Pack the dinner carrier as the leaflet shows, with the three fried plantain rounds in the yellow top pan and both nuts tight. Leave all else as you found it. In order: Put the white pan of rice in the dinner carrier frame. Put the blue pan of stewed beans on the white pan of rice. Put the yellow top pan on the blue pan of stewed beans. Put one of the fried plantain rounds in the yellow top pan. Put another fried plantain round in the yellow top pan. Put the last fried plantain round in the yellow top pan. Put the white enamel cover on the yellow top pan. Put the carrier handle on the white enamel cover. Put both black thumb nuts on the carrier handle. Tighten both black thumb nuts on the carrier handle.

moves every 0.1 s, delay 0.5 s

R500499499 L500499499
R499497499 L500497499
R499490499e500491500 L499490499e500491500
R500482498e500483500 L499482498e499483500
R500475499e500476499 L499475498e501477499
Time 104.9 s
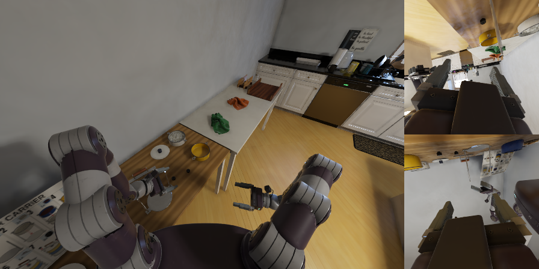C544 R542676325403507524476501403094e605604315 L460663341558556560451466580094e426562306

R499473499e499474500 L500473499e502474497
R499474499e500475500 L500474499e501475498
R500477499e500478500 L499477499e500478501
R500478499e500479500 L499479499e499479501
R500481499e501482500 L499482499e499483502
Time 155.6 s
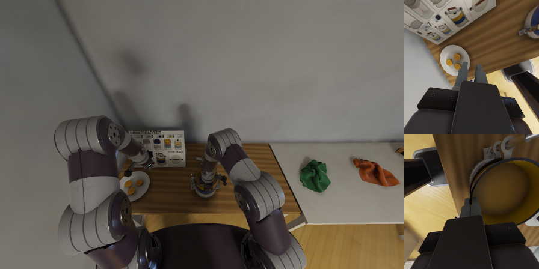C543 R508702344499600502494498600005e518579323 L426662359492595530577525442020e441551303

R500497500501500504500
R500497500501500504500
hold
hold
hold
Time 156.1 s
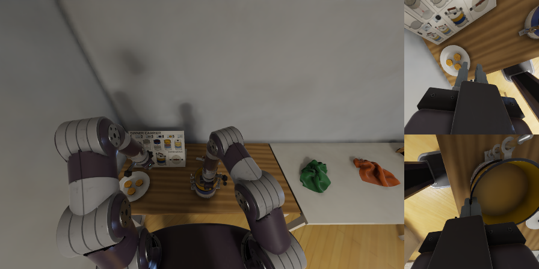C544 R507701344495600499494501600005e520577323 L426662359492595530577525442020e442551302

hold
hold
hold
hold
R500501499
R500504499
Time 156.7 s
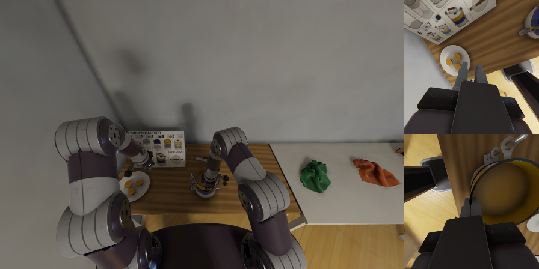C544 R507700344490599500494500600005e522577323 L426662359492595530577525442020e442551302

R500505499
R501504499
R501502499
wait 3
R501500499499499500515
hold
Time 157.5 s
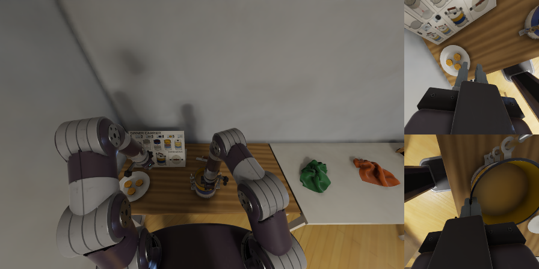C544 R507702344490599500494499600005e522579323 L426662359492595530577525442020e442551302

hold
hold
hold
hold
R501491498500500498500 L496497500500499500500
R502481499500500496500 L490498502499498500506
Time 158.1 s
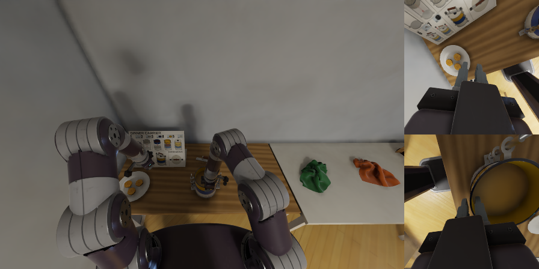C544 R507703344489599500494500600020e522580324 L426662359492595530577525442020e442551302

R502471500500500495500 L482511505498497500500
R502466499500500494500 L474527507497496500515
R502467499501500494500 L467539510498496500500
R503470500501501496500 L464546511500496501513
R509472501502503499500 L463549510501495502500
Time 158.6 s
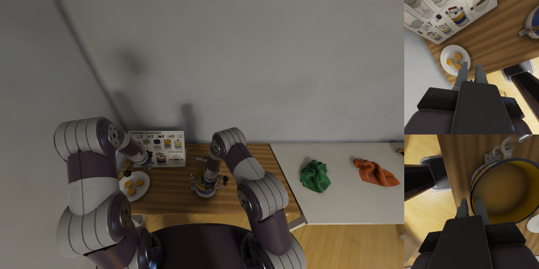C544 R507700344491600499493500600020e521578323 L424662359492595530578525443020e441551302

R519473504504506501500 L463549510500495501507
R537475508510511504500 L463548509494496499500
R551477511515516505500 L464549508489498496500
R559479513516519504500 L467549507486499494500
R561480514515520503500 L471548506486500494500
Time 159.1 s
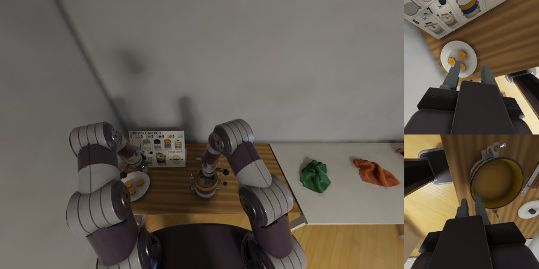C544 R509684344499600501495499600020e522565316 L409680365490596526582523447051e432564313

R563482512509520501500e535492483 L479540503490501495500e489542508
R566482511503520500500e521498491 L489530501494500497500e492544504
R569482509500520500500 L496516499e499528500
R569482509499519500500
R567484509500518500500
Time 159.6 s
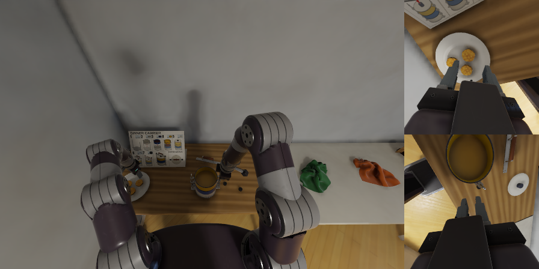C544 R531672350495597524521477595020e537553309 L389707370496600508585507448058e416593325

R561488508501516499500
R545498506502512498500 L500499500
R528507504502507498500
R513507501
R505502499500501499500
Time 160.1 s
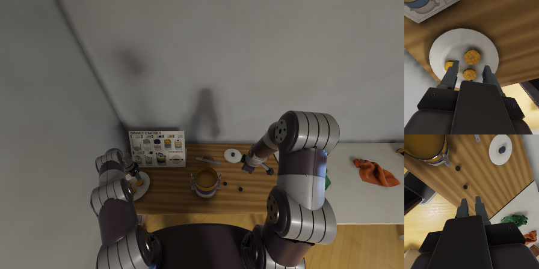C544 R564662356504596529553474581020e554548303 L385717370501600499585499448058e412613327

hold
hold
hold
hold
hold
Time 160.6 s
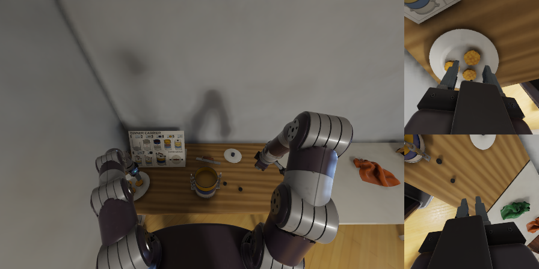C544 R581662358509595530564471571020e562550304 L385717370500600500585500448058e411613327

hold
hold
R501499499 L502499499
hold
hold
hold
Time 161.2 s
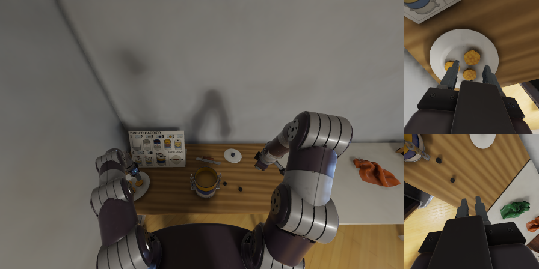C544 R581662358510595529564471571020e562550304 L385717371500600500585500448058e411613327

L500510497
L500522495
L500529495
L500530496
L501526497
L501519498
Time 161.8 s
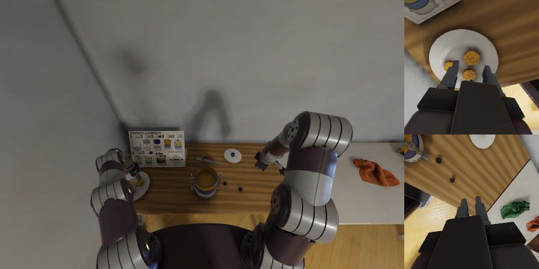C544 R581662358510595529564471571020e562550304 L385718371500600500585500448058e412613327

L501510499
hold
hold
hold
hold
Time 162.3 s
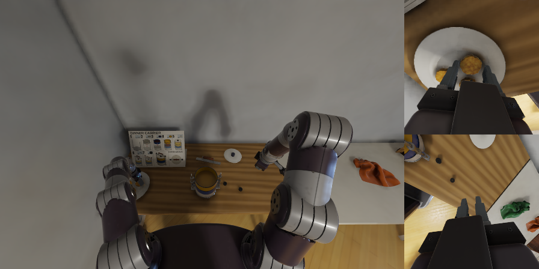C544 R581662358510595529564471571020e562550304 L385733369501600499585499448058e412627326

L500499499500500500497
hold
L501499499500500500497
hold
L501499499500500500497
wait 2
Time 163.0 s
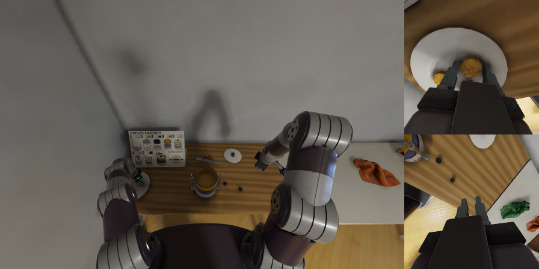C544 R581662358510595529564471571020e562550304 L385735369500600500585500448055e412630326

hold
Re498504497 L501484499e500501499
Re499504498 L503469499500499500500e499464504
Re500501499 L511456497501496501500e500441510
L523451495500493500500
L538455495499487500500
L551463493499482500500
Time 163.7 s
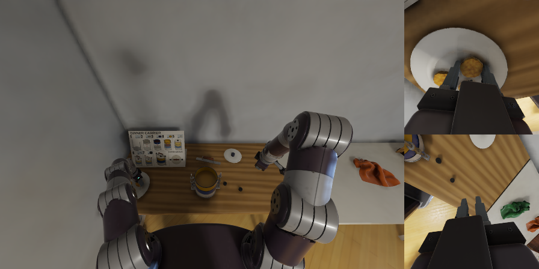C544 R581662358510595529564471571020e562550304 L385735369500600500585499448051e412630326

L558469492499481500500
L559471492499482499500
L559472492499482499500
L559472491499482499500
L559472492500483500500
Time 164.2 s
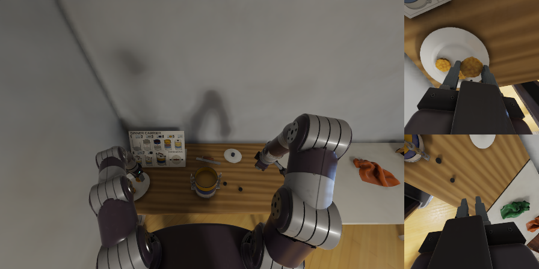C544 R581662358510595529564471571020e562551303 L394715368500600500591501458051e416604328

L559472492500484500500
L558472492499484499500
L559472492499485499500
L559473492500485499500
L559475492500485499500
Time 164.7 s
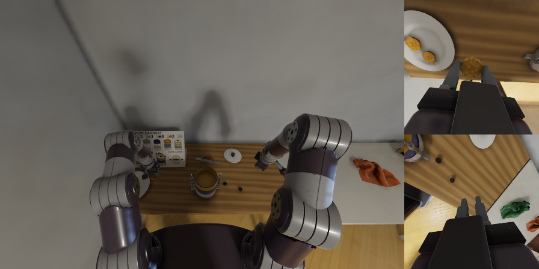C544 R581662358510595529564471571020e562551303 L425699364499600500600501491051e435583328

L561479492499486499500
L562486491499487499500
L563495492500486499500
L563503492500486499500
L562511492500486499500
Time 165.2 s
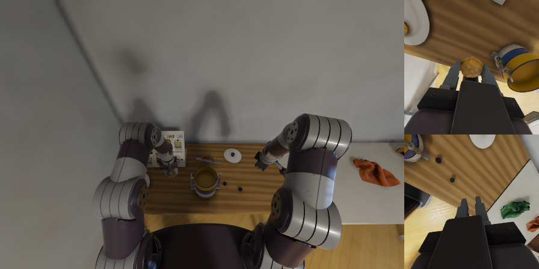C544 R581662358510595529564471571020e562551303 L456685361499600501598501519051e455569322

L557517492500488499500
L545518494
L531515496
L516508497
hold
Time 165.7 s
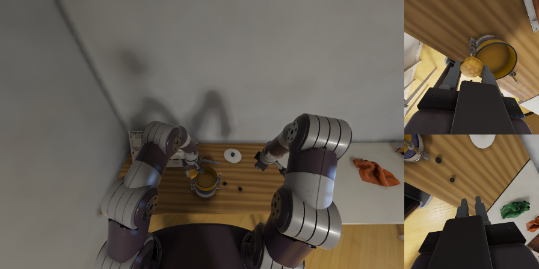C544 R581662358510595529564471571020e561551303 L489680357499600500590501544051e475567317

hold
hold
hold
hold
hold
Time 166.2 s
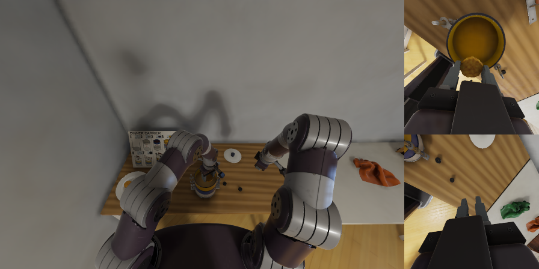C544 R580662358510595529564471571020e561551303 L510688354499600500585501553051e487576317

hold
hold
hold
L498499499
L498500499
L498500499
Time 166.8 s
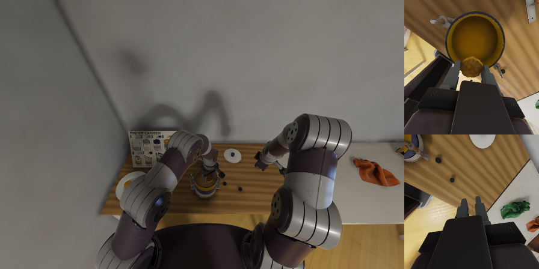C544 R581662358510595529564471571020e561551303 L510688354500600500585500553051e488576317

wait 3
L500510500
L501522501
L501530501
L500532500
L499528499
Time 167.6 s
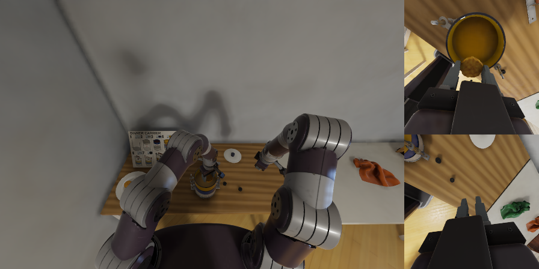C544 R581662358510595529564471571020e561551303 L510688354500600500585500553051e488576317

L499522499
L499516499
L499511498
L499506498
hold
